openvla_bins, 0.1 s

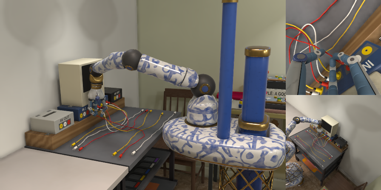R -263 105 1686, -5 96 27, -95 -13 27, 18, tips 0 -34 147, 7 2 145, -8 3 146. Base. Camera 608, -2 -97 -25

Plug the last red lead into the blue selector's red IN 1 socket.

127 128 129 128 128 128 5 128 128 128 128 128 128 128 128 128 128 128 128
